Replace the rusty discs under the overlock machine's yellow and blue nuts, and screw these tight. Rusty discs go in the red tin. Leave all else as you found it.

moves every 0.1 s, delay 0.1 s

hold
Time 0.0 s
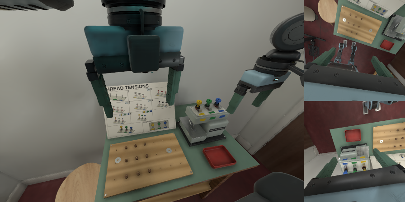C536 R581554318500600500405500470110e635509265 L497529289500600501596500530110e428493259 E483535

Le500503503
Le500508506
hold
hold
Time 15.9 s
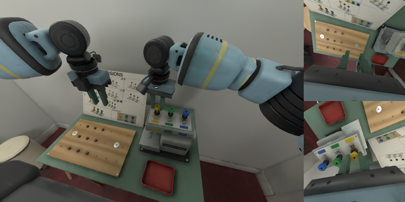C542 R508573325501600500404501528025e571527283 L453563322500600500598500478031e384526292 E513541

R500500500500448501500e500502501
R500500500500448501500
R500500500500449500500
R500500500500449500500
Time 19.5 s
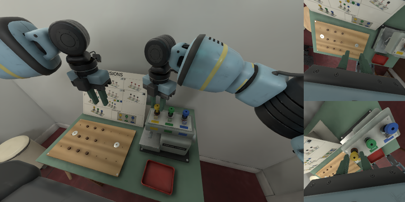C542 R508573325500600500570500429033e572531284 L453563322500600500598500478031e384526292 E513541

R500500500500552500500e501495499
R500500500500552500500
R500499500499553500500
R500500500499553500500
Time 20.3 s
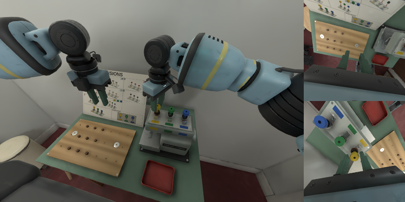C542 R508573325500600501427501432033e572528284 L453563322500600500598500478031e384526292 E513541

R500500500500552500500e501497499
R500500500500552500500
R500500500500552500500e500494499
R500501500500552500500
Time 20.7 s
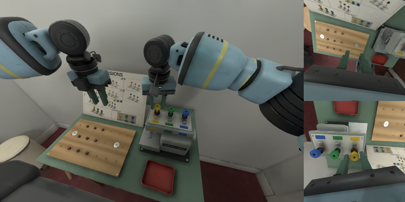C542 R508573325501600501400501505033e572528284 L453563322500600500598500478031e384526292 E513541

R500500500500552500500
R500500500500553500500e500497500
R500499500500553500500
R500500500500552500500e500494499 Le500501500
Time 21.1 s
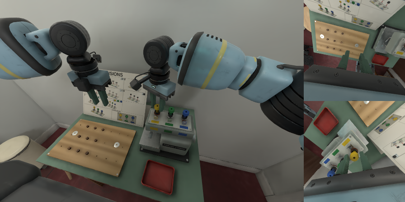C542 R508573325501600500434500575033e571526283 L453564322500600500598500478031e384526292 E513541

R500501500500548500500
R500499500500530500500
R500499500500511501500
hold
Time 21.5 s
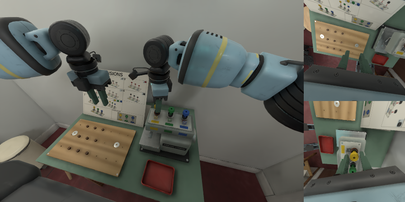C542 R508573325501600500493500600033e571524283 L453563322500600500598500478031e384526292 E513541

hold
hold
R500500500500500500486
hold
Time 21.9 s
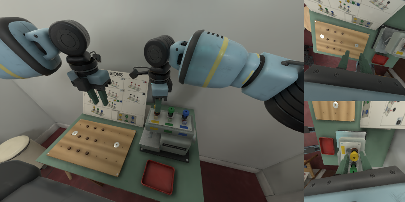C542 R508573325500600500495500600033e572524283 L453563322500600500598500478031e384526292 E513541

hold
R500500500
R500500500500487500500
R500500500500466500500e500501500
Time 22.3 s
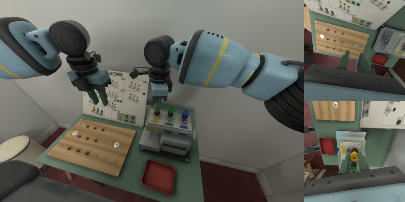C542 R508573325500600500493500600024e572524283 L453563322500600500598500478031e384526292 E513541

R500500500500452500500
R500500500501447500500
R500500500501446500500e501503500
R500500500500446500500
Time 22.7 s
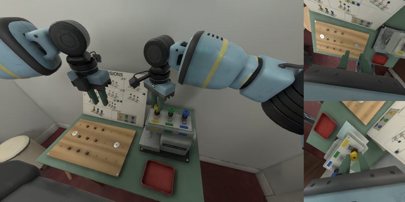C542 R508573325501600500428500570024e572526283 L453563322500600500598500478031e384526292 E513541

R500500500500446500500
R500500500500447500500e501502500
R500500500500447500500
R500500500500446501500
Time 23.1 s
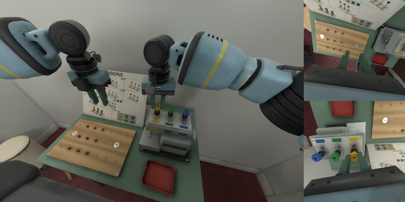C542 R508573325501600500400501496024e572527283 L453563322500600500598500478031e384526292 E513541

R500500500500446501500
R500500500500446501500e502503500
R500500500500446500500
R500500500500447500500
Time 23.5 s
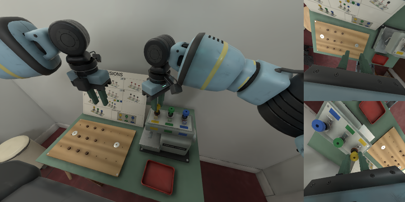C542 R508573325500600500435500424024e572529284 L453563322500600500598500478031e384526292 E513541

R500500500500447500500e500501500
R500500500500446500500
R500500500500446500500
R500500500500446500500e500501500
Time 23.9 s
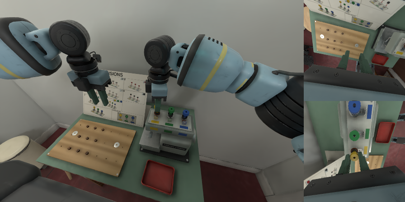C542 R508573325500600500511500401024e572530284 L453564322500600500598500478031e384526292 E513541

R500500500500446500500
R500500500500446501500
R500500500500447501500
R500500500500447500500e500501500
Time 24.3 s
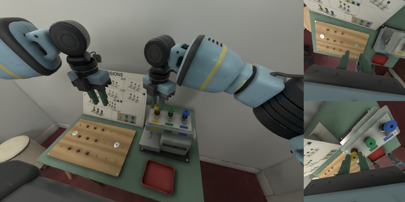C542 R508573325500600500580500441024e571532284 L453564322500600500598500478031e384526292 E513541

R500500500500447501500
R500500500500446501500
R500500500500446501500e500499500
R500500500500446501500
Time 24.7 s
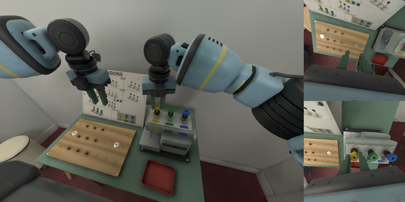C542 R508572325501600499598500518024e571532284 L453563322500600500598500478031e384526292 E513541

R500500500500459501500
R500500500500480501500
hold
hold
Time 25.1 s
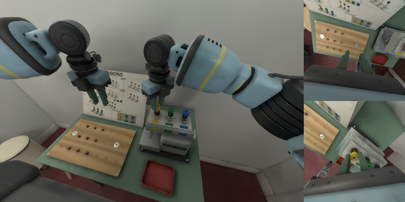C542 R508573325501600500579500562024e571532284 L453563322500600500598500478031e384526292 E513541

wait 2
R500500500500507500510
R500500500500516500509
R500500500500531500500
R500500500500545500500e502498499
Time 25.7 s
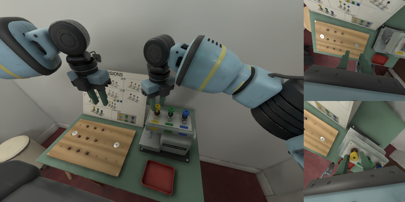C542 R508573325501600500585500552033e571532284 L453563322500600500598500478031e384526292 E513541

R500500500500551500500
R500499500500553500500e501495499
R500500500500553500500
R500500500500552500500
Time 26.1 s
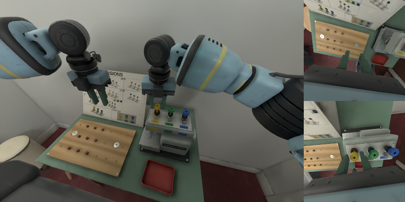C542 R508573325500600500598500481033e571532284 L453564322500600500598500478031e384526292 E513541

R500501500499552500500
R500499500500552500500e500496500
R499500500500553500500
R500500500500553500500
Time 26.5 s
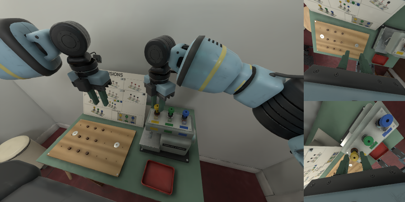C542 R508573325500600500555500416033e571531284 L453564322500600500598500478031e384526292 E513541

R500499500500552500500e501495499
R500500500500552500500
R500500500500552500500
R500501500499553500500
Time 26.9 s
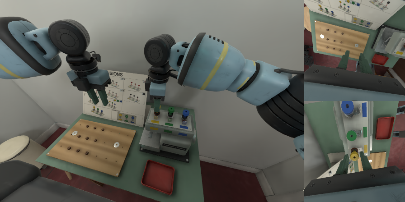C542 R508572325500600501478501402033e572529284 L453563322500600500598500478031e384526292 E513541

R500500500499553500500e500495499
R500500500500552500500
R500499500500552500500
R500500500500552500500
